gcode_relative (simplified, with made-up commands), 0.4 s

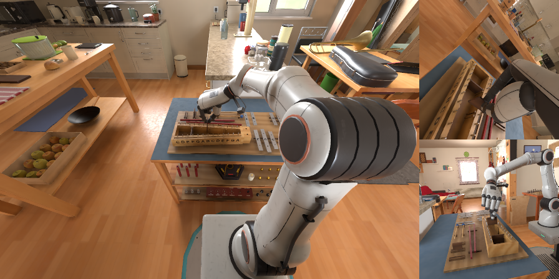R 585 169 874, 22 9 -97, 6 99 11, 0, tips 21 55 176, 23 75 178, 9 64 89, -14 61 79, -31 59 72. Base. Head 0 48. Camera 20 157 1349, 67 0 -74, 0 -100 0

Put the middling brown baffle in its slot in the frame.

G91 G1 X-5.6 Y-4.5 Z-7.5 A0.0 B0.0 C0.0 S0.3
